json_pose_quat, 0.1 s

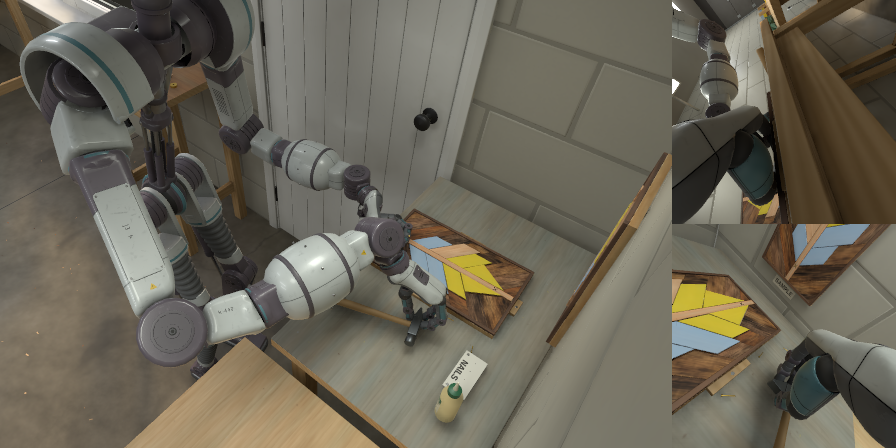R 714 -76 909, 4 -11 -99, 100 2 3, 14, tips 21 40 153, 35 71 155, 8 76 153. L 612 161 897, 100 -5 -6, 4 98 -19, 0, tips 23 -50 132, 28 -64 135, 9 -55 81. Base. Camera 787 -750 1897, -27 63 -73, 90 43 3
{"right": {"position": [0.714, -0.076, 0.909], "rotation": [0.050, 0.700, 0.712, -0.025], "gripper": 0.014, "thumb": [0.021, 0.040, 0.153], "index": [0.035, 0.071, 0.155], "middle": [0.008, 0.076, 0.153]}, "left": {"position": [0.612, 0.161, 0.897], "rotation": [0.679, -0.053, 0.727, -0.084], "gripper": 0.000, "thumb": [0.023, -0.050, 0.132], "index": [0.028, -0.064, 0.135], "middle": [0.009, -0.055, 0.081]}, "base": [0.000, 0.000, 0.000]}

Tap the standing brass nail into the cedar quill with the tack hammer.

{"right": {"position": [0.714, -0.075, 0.909], "rotation": [0.049, 0.700, 0.712, -0.028], "gripper": 0.000, "thumb": [0.025, 0.076, 0.138], "index": [0.030, 0.051, 0.146], "middle": [0.008, 0.063, 0.147]}, "left": {"position": [0.612, 0.161, 0.894], "thumb": [0.024, -0.053, 0.132], "index": [0.029, -0.061, 0.133]}}
